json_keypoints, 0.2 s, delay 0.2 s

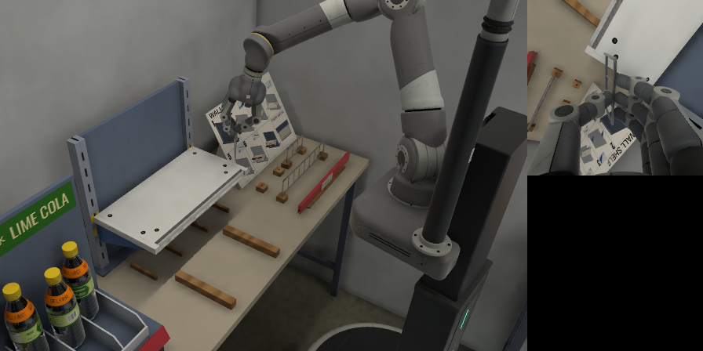R 637 74 324, 21 17 -96, 73 63 26, 0, tips 0 -15 175, 30 8 177, 0 8 177, -30 8 177. Base. Camera -325 1100 1159, 51 -63 -59, -76 -65 3
{"arm": {"points": [612.0, 53.8, 440.1, 629.3, 67.6, 321.7, 644.0, 80.2, 327.0], "thumb": [0.0, -14.9, 174.8], "index": [30.3, 8.1, 177.4], "middle": [0.0, 8.2, 177.0], "ring": [-30.3, 8.2, 177.3]}, "base": [0.0, 0.0, 0.000]}

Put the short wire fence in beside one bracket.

{"arm": {"points": [617.4, 146.9, 439.0, 630.6, 165.2, 320.7, 641.6, 181.1, 326.1], "thumb": [0.0, -2.4, 169.1], "index": [30.3, 2.0, 174.8], "middle": [0.0, 1.4, 174.2], "ring": [-30.3, 1.3, 174.5]}, "base": [0.1, 0.0, 0.000]}
